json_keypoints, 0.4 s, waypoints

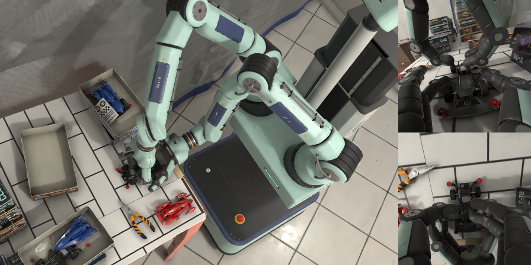R 595 -116 40, 11 1 -99, -17 -99 -3, 21, tips 0 -23 158, 15 21 160, -15 21 160. L 575 -121 19, 98 0 -21, -4 -99 -15, 94, tips 0 47 178, 15 -93 177, -15 -46 178. Camera 978 395 1547, -38 -31 -87, -83 52 17
{"right": {"points": [582.5, -117.4, 159.6, 598.8, -95.8, 40.9, 591.9, -136.5, 39.8], "thumb": [0.0, -23.1, 158.2], "index": [15.2, 20.7, 160.3], "middle": [-15.2, 20.7, 160.3]}, "left": {"points": [457.7, -120.5, 44.9, 572.9, -177.4, 11.0, 577.1, -64.7, 27.6], "thumb": [0.0, 47.0, 177.6], "index": [15.2, -93.1, 177.0], "middle": [-15.2, -45.8, 178.3]}}

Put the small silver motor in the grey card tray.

{"right": {"points": [582.1, -117.6, 151.8, 598.5, -96.1, 33.1, 591.7, -136.6, 31.9], "thumb": [0.0, -22.6, 158.1], "index": [15.2, 20.5, 159.9], "middle": [-15.2, 20.5, 159.9]}, "left": {"points": [457.0, -120.5, 40.6, 572.2, -169.5, 6.6, 575.8, -72.1, 21.5], "thumb": [0.0, 37.3, 176.5], "index": [15.2, -93.5, 176.8], "middle": [-15.2, -34.8, 177.3]}}
